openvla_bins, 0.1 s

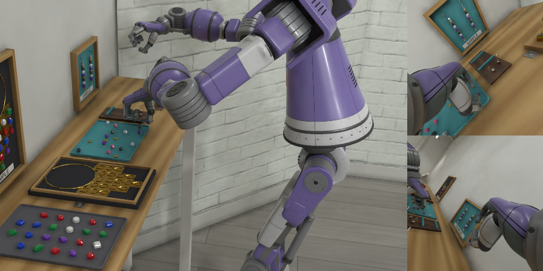R -236 -299 1900, -50 86 -11, -50 -39 -77, 8, tips 17 31 106, 18 64 108, 6 43 74, -10 40 66. L -199 -36 1675, -5 90 44, 91 22 -35, 8, tips 17 -31 106, 18 -64 108, 7 -43 74, -10 -40 66. Base. Camera 729, 4 -90 -44

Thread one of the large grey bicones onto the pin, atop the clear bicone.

128 128 128 128 128 128 21 128 128 128 128 128 128 128 128 128 128 128 128 128 132 130 128 128 128 20 128 128 128 128 128 128 128 128 128 128 128 128 128 128 128
